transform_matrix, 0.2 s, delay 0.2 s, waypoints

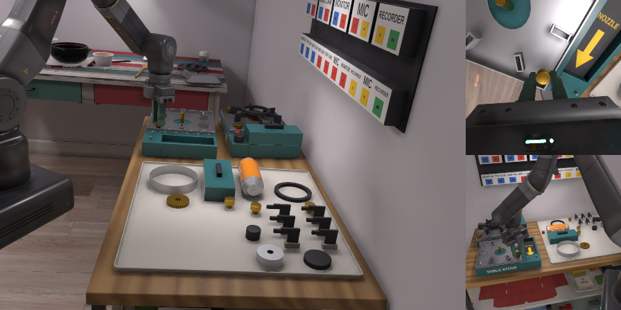R 565 -83 81, -1 0 -100, -49 -87 0, 24. Base. Camera -517 -817 532, 85 37 -39, 43 -90 10
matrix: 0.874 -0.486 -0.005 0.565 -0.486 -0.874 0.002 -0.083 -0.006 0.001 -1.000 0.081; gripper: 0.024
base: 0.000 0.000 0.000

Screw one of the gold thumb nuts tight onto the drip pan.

matrix: 0.514 -0.858 -0.002 0.566 -0.858 -0.514 -0.004 -0.084 0.002 0.004 -1.000 0.083; gripper: 0.000
